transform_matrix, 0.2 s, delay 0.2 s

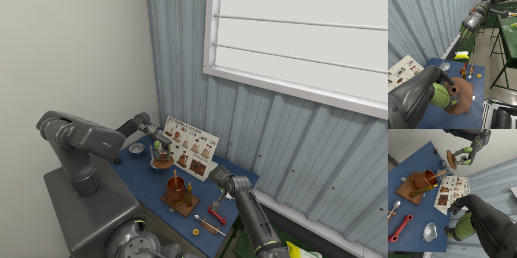R 461 -123 284, 44 10 -89, 1 99 12, 40, tips 15 19 124, 24 74 126, 6 74 125, -10 40 66, -22 39 59. L 367 169 293, -31 -35 -88, -76 65 0, 12, tips 16 -28 125, 16 -65 126, 6 -45 63, -10 -43 56, -22 -41 51. Base. Camera 6 -424 961, 56 59 -58, 73 -68 2
right matrix: -0.899 0.011 0.438 0.461 0.063 0.993 0.104 -0.123 -0.433 0.121 -0.893 0.284; gripper: 0.040; thumb: 0.015 0.019 0.124; index: 0.024 0.074 0.126; middle: 0.006 0.074 0.125; ring: -0.010 0.040 0.066; little: -0.022 0.039 0.059
left matrix: -0.576 -0.757 -0.308 0.367 -0.670 0.653 -0.353 0.169 0.468 0.003 -0.884 0.293; gripper: 0.012; thumb: 0.016 -0.028 0.125; index: 0.016 -0.065 0.126; middle: 0.006 -0.045 0.063; ring: -0.010 -0.043 0.056; little: -0.022 -0.041 0.051
base: 0.000 0.000 0.000

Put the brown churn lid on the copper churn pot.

right matrix: -0.899 0.010 0.438 0.461 0.063 0.992 0.106 -0.123 -0.434 0.123 -0.893 0.284; little: -0.021 0.039 0.059
left matrix: -0.634 -0.700 -0.329 0.389 -0.616 0.714 -0.332 0.107 0.467 -0.008 -0.884 0.292; gripper: 0.000; thumb: 0.018 -0.043 0.120; index: 0.018 -0.050 0.121; ring: -0.011 -0.042 0.056; little: -0.021 -0.041 0.051
